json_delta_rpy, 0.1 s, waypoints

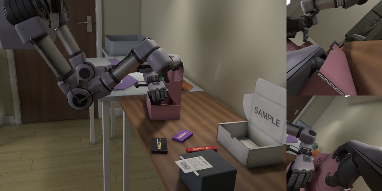R 562 -35 189, 26 53 -80, 32 74 59, 54, tips 15 13 124, 24 81 125, 5 82 126, -11 40 66, -27 38 60. L 526 8 14, 16 -52 -84, 2 85 -52, 0, tips 15 -48 121, 21 -54 127, 5 -50 126, -11 -41 62, -27 -39 56. Base. Camera 323 -1243 508, 10 94 -32, 99 -10 3

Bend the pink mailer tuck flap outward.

{"right": {"position": {"x": 6.2, "y": 12.5, "z": 18.1}, "rotation": {"roll": 1.7, "pitch": 5.6, "yaw": -0.5}, "grip": 0.57, "thumb": {"thumb_x": 0.1, "thumb_y": 0.1, "thumb_z": 0.0}, "index": {"index_x": 0.3, "index_y": 0.2, "index_z": 0.0}, "middle": {"middle_x": 0.0, "middle_y": -0.3, "middle_z": 0.0}, "ring": {"ring_x": -0.2, "ring_y": 0.0, "ring_z": -0.4}, "little": {"little_x": 0.0, "little_y": 0.0, "little_z": 0.1}}, "left": {"position": {"x": -4.3, "y": 0.0, "z": -11.4}, "rotation": {"roll": 0.6, "pitch": 0.7, "yaw": -0.1}, "thumb": {"thumb_x": 0.8, "thumb_y": 0.6, "thumb_z": 0.6}, "index": {"index_x": -1.0, "index_y": 9.3, "index_z": -3.2}, "middle": {"middle_x": 0.0, "middle_y": 5.3, "middle_z": -2.5}, "ring": {"ring_x": 0.0, "ring_y": 0.0, "ring_z": 0.1}, "little": {"little_x": -0.3, "little_y": 0.1, "little_z": -0.8}}, "base": {"forward": 0.1, "left": 0.0, "turn_left": 0.0}}
